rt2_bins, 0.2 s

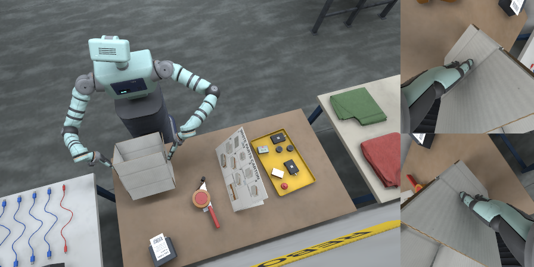R 501 -116 257, -8 99 -9, 27 -6 -96, 42, tips 61 73 71, 29 123 78, 5 131 83. L 498 112 255, -3 -99 -10, -27 -9 96, 40, tips 57 -75 72, 29 -123 78, 5 -132 82. Base. Camera 1024 243 1480, -42 8 -90, 22 97 -2

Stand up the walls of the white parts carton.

0 134 127 127 127 157 134 97 128 128 128 128 128 128 127 128 128 128 127 128 127 157 136 98 128 128 128 128 128 128 128 128 128 128 128 128
